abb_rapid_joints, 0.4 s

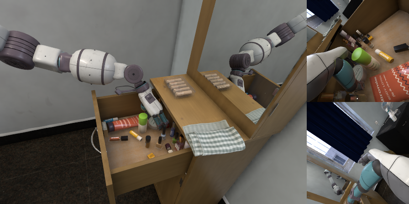R joints 62 41 -26 112 -108 39 -102, 771 -79 581, 8 99 -11, 99 -9 -9, 119, tips 21 -14 152, 30 130 154, 6 130 155. L joints 42 38 7 58 61 -50 -65, 723 688 28, 14 21 -97, -91 42 -5, 59, tips 22 -18 153, 30 -97 155, 5 -98 154. Torso joints 452. Camera 920 136 630, -28 72 -63, 91 42 8
T_ROB_R: MoveAbsJ [61.8,40.9,-25.5,111.7,-108.3,39.3,-101.8], vmax, fine, tool0;
T_ROB_R: g_MoveTo 119.0;
T_ROB_R: Set_thumb [21.3,-13.6,151.9];
T_ROB_R: Set_index [29.9,129.6,153.6];
T_ROB_R: Set_middle [5.8,130.2,154.5];
T_ROB_L: MoveAbsJ [42.0,38.1,7.3,57.9,61.1,-50.1,-65.1], vmax, fine, tool0;
T_ROB_L: g_MoveTo 58.7;
T_ROB_L: Set_thumb [21.5,-18.3,153.2];
T_ROB_L: Set_index [30.3,-97.3,154.8];
T_ROB_L: Set_middle [5.4,-97.5,154.3];
Set_torso [452.3];

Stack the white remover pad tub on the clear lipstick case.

T_ROB_R: Set_thumb [21.2,-13.5,151.9];
T_ROB_L: MoveAbsJ [36.7,40.4,9.1,67.5,61.1,-51.7,-62.4], vmax, fine, tool0;
T_ROB_L: g_MoveTo 43.7;
T_ROB_L: Set_thumb [22.5,-37.5,151.0];
T_ROB_L: Set_index [30.1,-84.1,153.4];
T_ROB_L: Set_middle [5.5,-89.7,153.2];
